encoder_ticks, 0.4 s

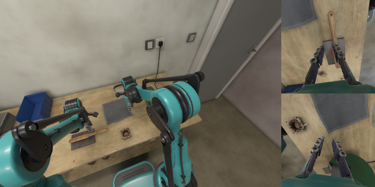R joints -7 24 132 0 90 -52, 518 -117 129, 0 0 -100, 86 -52 0, 30. L joints 1 22 140 0 90 -90, 475 190 101, 0 0 -100, -100 -2 0, 30. Torso joints 213. Camera 48 -26 837, 61 -22 -76, -33 -94 0
1966,2323,3544,2048,3072,1461,30,2064,2296,3639,2046,3070,1022,30,213

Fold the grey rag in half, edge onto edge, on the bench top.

1958,2422,3630,2045,3070,1123,30,1929,2386,3631,2050,3070,1185,30,213
